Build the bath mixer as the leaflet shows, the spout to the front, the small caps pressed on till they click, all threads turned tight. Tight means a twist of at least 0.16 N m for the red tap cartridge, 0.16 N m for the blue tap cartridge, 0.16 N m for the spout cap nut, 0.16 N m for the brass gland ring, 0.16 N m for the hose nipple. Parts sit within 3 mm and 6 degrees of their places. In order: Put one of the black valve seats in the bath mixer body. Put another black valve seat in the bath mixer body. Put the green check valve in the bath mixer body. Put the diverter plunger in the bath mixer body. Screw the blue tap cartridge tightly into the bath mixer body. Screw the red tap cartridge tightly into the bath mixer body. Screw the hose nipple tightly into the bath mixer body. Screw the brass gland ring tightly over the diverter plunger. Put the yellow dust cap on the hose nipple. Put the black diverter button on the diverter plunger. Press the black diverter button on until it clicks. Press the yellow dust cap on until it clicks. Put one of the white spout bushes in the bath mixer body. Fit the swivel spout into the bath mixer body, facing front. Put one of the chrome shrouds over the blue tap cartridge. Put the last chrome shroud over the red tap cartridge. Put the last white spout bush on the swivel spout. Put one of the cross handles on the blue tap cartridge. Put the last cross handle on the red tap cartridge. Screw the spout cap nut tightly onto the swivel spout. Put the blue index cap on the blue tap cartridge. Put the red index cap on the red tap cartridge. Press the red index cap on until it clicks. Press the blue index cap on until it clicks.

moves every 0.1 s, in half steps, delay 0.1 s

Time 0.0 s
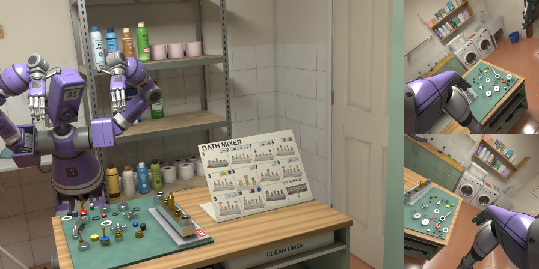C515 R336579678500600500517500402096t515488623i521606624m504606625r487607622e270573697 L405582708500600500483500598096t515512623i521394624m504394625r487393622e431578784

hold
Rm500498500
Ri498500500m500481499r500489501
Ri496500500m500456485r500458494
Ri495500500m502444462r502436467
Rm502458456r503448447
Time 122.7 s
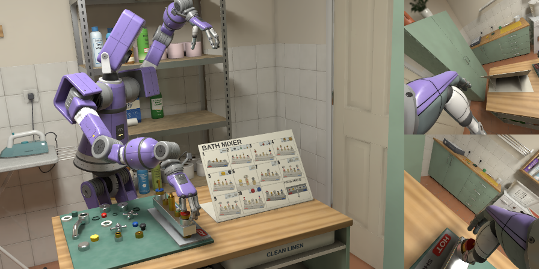C515 R483653582500600500551500414045t513514625i524573626m506574625r490540566e406611641 L501526752500600500416500554096t515512623i521394624m504394625r487393622e449514823

R463500523t502506500
R457498491t500501500
R452500483t500498500m500496499
R454502479m500495499
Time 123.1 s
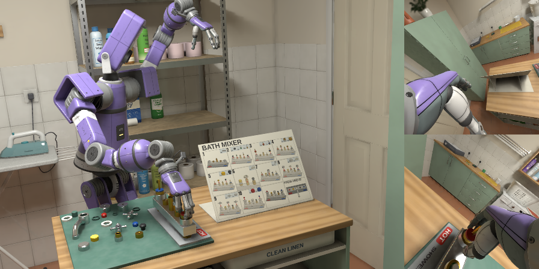C515 R476653585501600500551499414039t515522625i525578626m506575626r490540566e399617642 L501526752500600500416500553096t515512623i521394624m504394625r487393622e449514823

R485502457i498493499m500498500
R526498444i498494499m500500501
R542500477i500499500m500501501
R539502518m500501500
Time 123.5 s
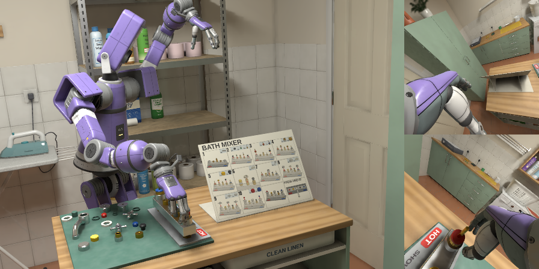C515 R476653576500600500551500414037t515521625i523572625m506573626r490540566e399613639 L501526752500600500416500554096t515512623i521394624m504394625r487393622e449514823

R539500530
R543498528i500501500
R523498537t508505500
R491498546t509510500
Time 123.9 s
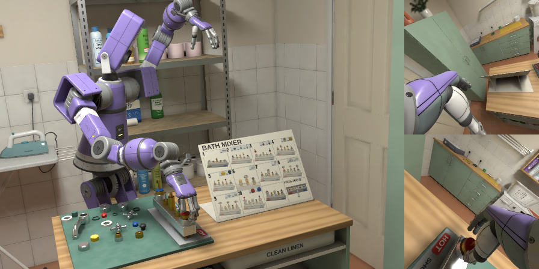C515 R483653582500600500551500414045t512514625i524573626m506574625r490540566e406611642 L500526752500600500416500554096t515512623i521394624m504394625r487393622e449514823

R464502522t503505499e452530494
R457500491t500501500
R449500482t498499500m500496499
R454502479m500496499
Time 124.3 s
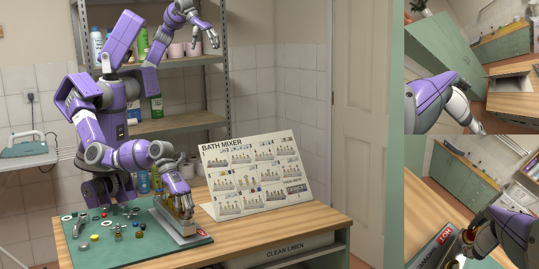C515 R476653585501600500551499414040t517521624i525578626m506575626r490540566e398617641 L501526752500600500416500553096t515512623i521394624m504394625r487393622e449513823

R488500458i498492499
R527498441i499494499
R541500475i500499500
R539502521
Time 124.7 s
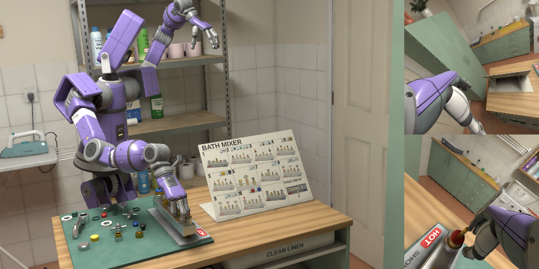C515 R476653576500600500551500414037t515520624i523572625m506573625r490540566e399613639 L501526752500600500416500554096t515512623i521394624m504394625r487393622e449513823

R541500531m500501500
R543496528i500501500
R523498537499498498500t508505500
R491498546499494498500t510509500
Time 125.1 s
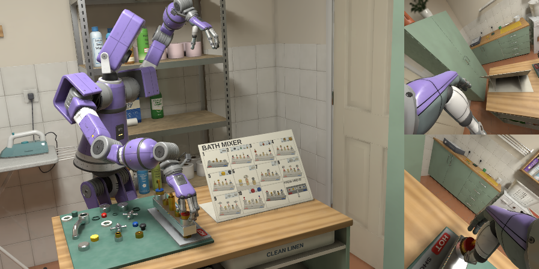C515 R483653582500600500551500414045t510514625i524573625m506574625r490540566e406611641 L500526752500600500416500554096t515512623i521394624m504394625r487393622e449513823

R463502520500484500500t504505500
R454500486500472500500t500501500
R451502469501468502500t498499500m499496499
R457500465501468502500t498499500
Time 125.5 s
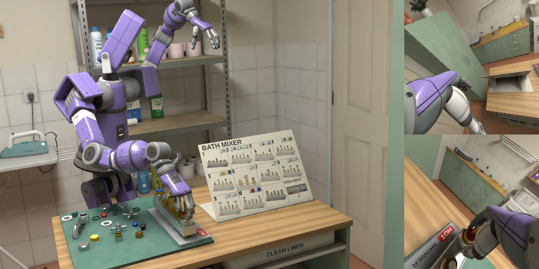C515 R476653585500600499564499423040t517521624i525578626m507575625r490540566e397617640 L501526752500600500415500553096t515512623i521394624m504394625r487393622e449513823

R494500459501470502500i499493499
R535500455502472499500i499495499
R552498470500472500500i500499500
R537500510500470500500
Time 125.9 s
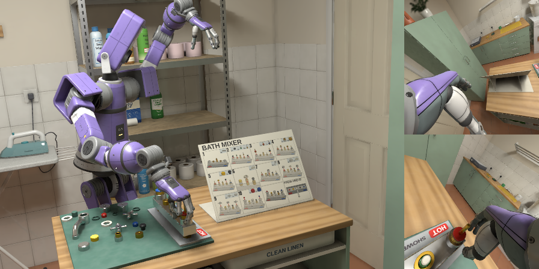C515 R477653576500600501579500439037t515520624i523572625m506573625r490540566e398610636 L501526752500600500416500554096t515512623i521394624m504394625r487393622e449513823

R514498538499470498500
R494498539499474498500
R489496528500482500500i500496500m500496500
R493498511500492500500i500495500
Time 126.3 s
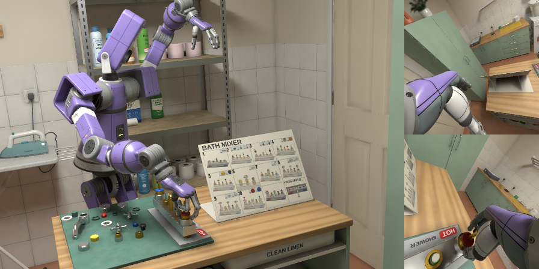C515 R479653582500600500590500457038t514520625i524573625m506573625r490540566e399609636 L501526752500600500416500554096t515512623i521394624m504394625r487393622e449513823

Ri500495500m500496500
Ri500495500m500496500
Ri500495500m500496501
R500500500i499500500m500496501
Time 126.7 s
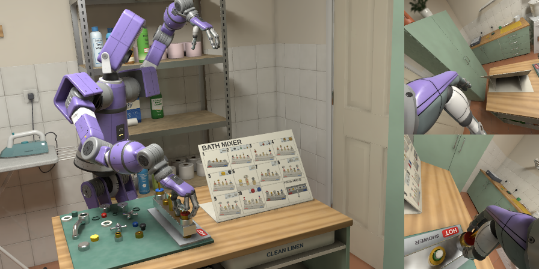C515 R479653583500600500591500459032t515520625i524568626m506568625r490540566e398610636 L501526752500600500416500553096t515512623i521394624m504394625r487393622e449513823

Ri500501500m500495500
Rt500503499i500497499m500499499
Rt501510498i500493499m500496498r500500499
Rt502519496i499489497m500492496r500500497
Rt502524493i498486496m500488495
Rr500500497
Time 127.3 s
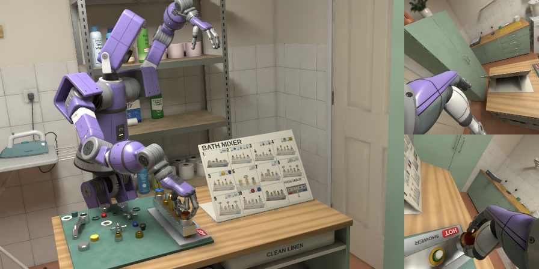C515 R479653583500600500591500459025t515526624i524566625m506565625r490540564e398610636 L501526752500600500416500554096t515512623i521394624m504394625r487393622e449513823

Rt502523493i498485495m499488495r500500497
R500498500500508500500t502517496i498488497m499490497
R500498500500522500500t501515496i498489497m500491497r500500497
R498498501500534500500r500501497
R498500501500538500500t503516496
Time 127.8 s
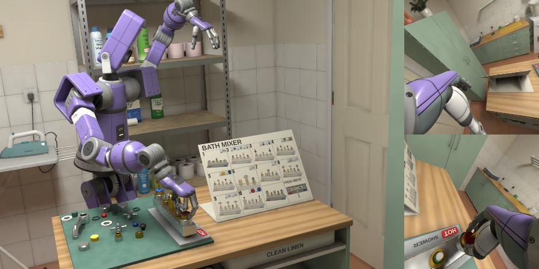C515 R479653583500600500588500452024t514526624i525565626m506564625r490540560e397611637 L501526752500600500416500554096t515512623i521394624m504394625r487393622e449513823

R498500501500538500500t505518495i497488496m500490496r500501497
R497500499500540500500t506521494i497487496m499489495r500501498
R497500499500538500500t507523493i497486496m499487495
R498500501498538501500r500501499
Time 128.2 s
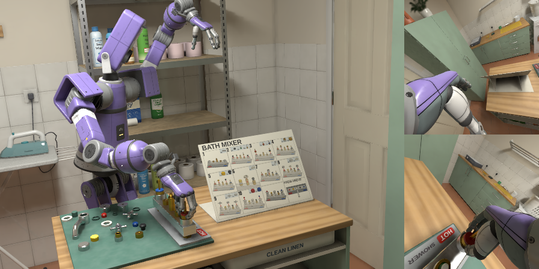C515 R479653583500600500570500428024t512526624i525565625m507564625r490542557e398614639 L501526752500600500416500553096t515512623i521394624m504394625r487393622e449513823

R498500501498536501500t509523493r500501499
R501498502500526500500i497485495m500489495
R500498500500516500500
R500498500500514500500t511522493
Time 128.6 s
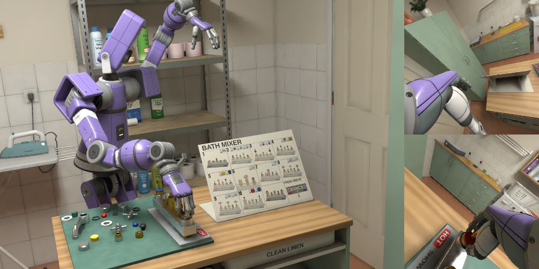C515 R479653583500600500551500414022t510527623i525564626m506563625r490543556e401615641 L501526752500600500416500554096t515512623i521394624m504394625r487393622e449513823

R501498502500514500500
R501498502500514500500t513523493
R500498500500514500500
R500496500500514500500
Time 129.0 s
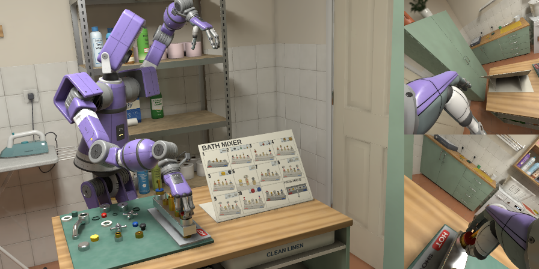C515 R479653583500600500542500409022t511527623i525564625m507563625r490543556e403615642 L501526752500600500416500554096t515512623i521394624m504394625r487393622e449513823

R500496500500514500500
R500496500500514500500
R498500501500494500500t512524492
R498500501500490500500
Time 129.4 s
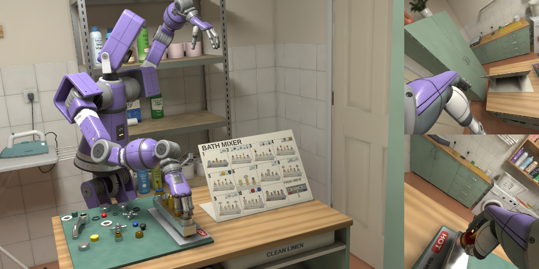C515 R479653583500600500533500406022t512526624i525563625m507563625r490543556e405614643 L501526752500600500416500554096t515512623i521394624m504394625r487393622e449513823

hold
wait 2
Rt506512497i498493498m499495498
R500498500501500502500t500499500i500499500m500499500
Ri500501500m500501500
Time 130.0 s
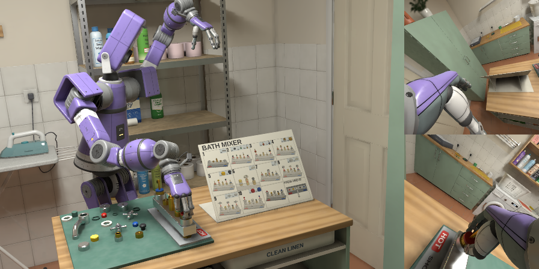C515 R479654583501600500538499407022t514526624i525563625m507563625r490543556e403615643 L501526752500600500416500554096t515512623i521394624m504394625r487393622e449513823

Rt500499500i500501500m500502500
R501496502500502500500t501499500i500502500m500502500
R501490502t501498500i500502500m500503500
R500480500t501493500i499509500m500510500r500499504
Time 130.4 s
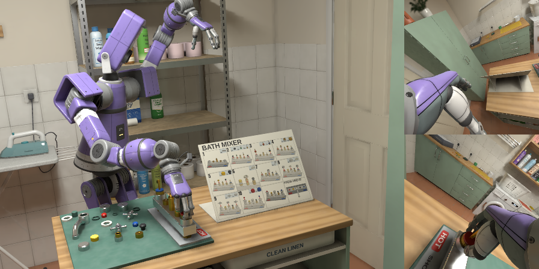C515 R479653583500600500538500407027t513524624i525566626m506565625r490543556e404614643 L501526752500600500416500554096t515512623i521394624m504394625r487393622e449513823

R500470500501500502500t501498500i499506499m500506499r500499505
R500456500t501499500m500504500r500499505
R496442500t501502500i499500500r500499505
R475438501500492500500r500499505
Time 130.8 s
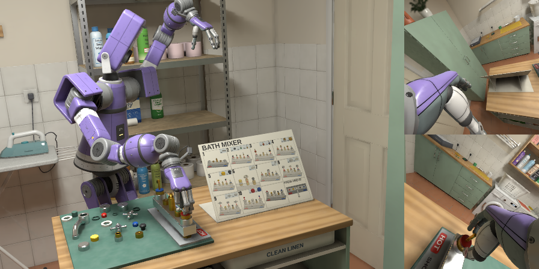C515 R479647583499600500538501407038t514520624i524573625m507572625r490542560e405612642 L501526752500600500416500554096t515512623i521394624m504394625r487393622e449513823

R448450504500484500500r500499504
R420494504500476500500
R400536505500468500500
R387554506503464501500r500500501
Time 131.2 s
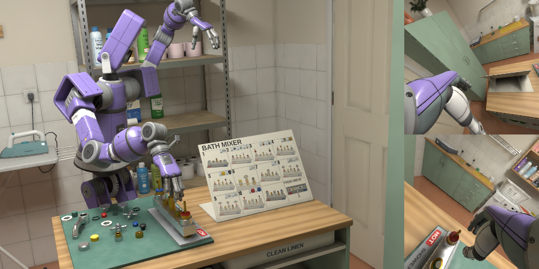C515 R469638584500600500547500412036t515521624i524572625m507572625r490540565e394615638 L501526752500600500416500554096t515512623i521394624m504394625r487393622e449513823

R388552508503464501500
R389554507500464500500
R389556507500464500500
R392552508501464502500
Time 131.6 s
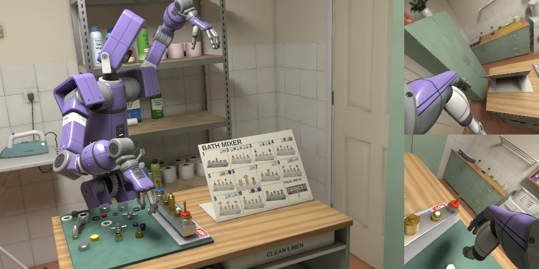C515 R444649586500600500569500428036t515521624i524572625m507572625r490540566e365623639 L501526752500600500416500554096t515512623i521394624m504394625r487393622e449513823

R401546507501468502500
R425540504502476499500
R450534503502484499500
R474526500501492502500
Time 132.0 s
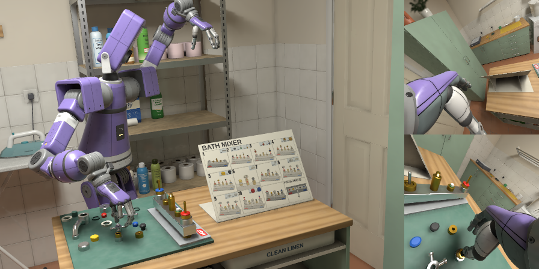C515 R423660587500600499585500447036t515521624i524572625m507572625r490540566e343621643 L501526752500600500416500554096t515512623i521394624m504394625r487393622e449513823

R490518499
R498512501
R499506503500500500500
hold
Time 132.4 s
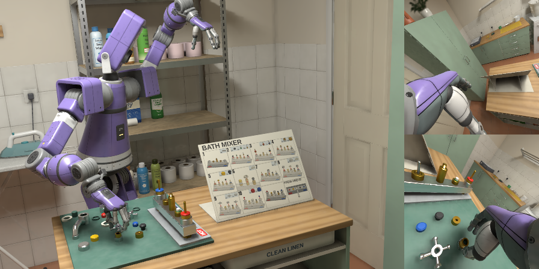C515 R420664588499600500586500450036t515521624i524572625m507572625r490540566e340621644 L501526752500600500416500554096t515512623i521394624m504394625r487393622e449513823

R500500500
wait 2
R500504500500496500500
R500510500500492500500
R499518498500488500500
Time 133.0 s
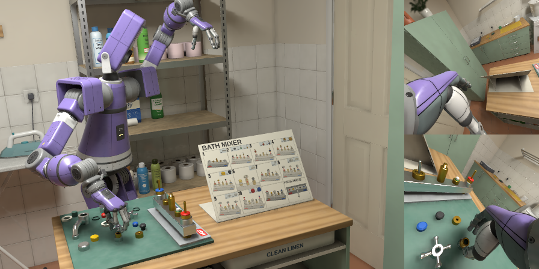C515 R420664588500600500587500451036t515521624i524572625m507572625r490540566e340621644 L501526752500600500416500554096t515512623i521394624m504394625r487393622e449513823

R501526497500486500500
R499530498500490500500
R500528500
R501522502
